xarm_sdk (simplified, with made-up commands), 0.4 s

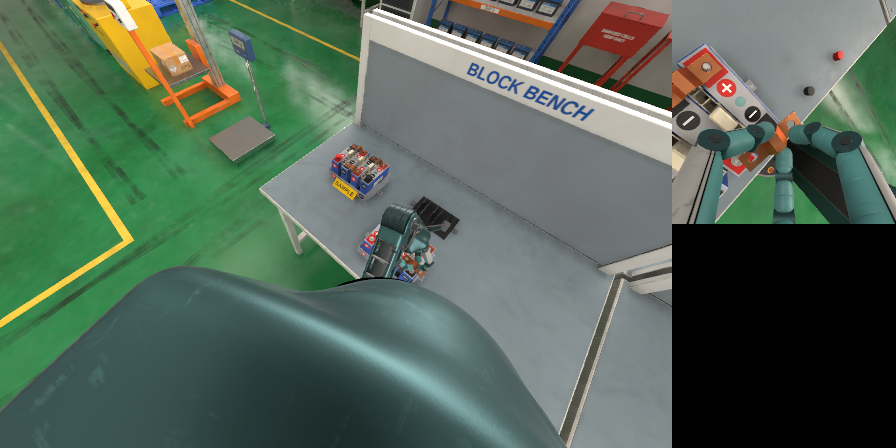R 408 -46 167, -16 -48 -86, -96 -13 25, 20, tips 0 -20 152, 12 7 150, -17 10 152. Base. Camera 85 36 822, 41 27 -87, 55 -84 0
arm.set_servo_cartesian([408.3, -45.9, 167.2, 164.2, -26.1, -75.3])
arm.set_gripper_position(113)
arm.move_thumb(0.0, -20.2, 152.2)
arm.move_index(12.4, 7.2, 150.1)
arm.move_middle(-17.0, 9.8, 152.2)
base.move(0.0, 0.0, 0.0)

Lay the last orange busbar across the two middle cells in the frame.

arm.set_servo_cartesian([421.2, 23.5, 154.6, 164.4, -25.7, -68.0])
arm.set_gripper_position(29)
arm.move_thumb(0.0, -16.5, 150.8)
arm.move_index(12.1, 7.4, 149.7)
arm.move_middle(-11.3, 6.6, 149.2)
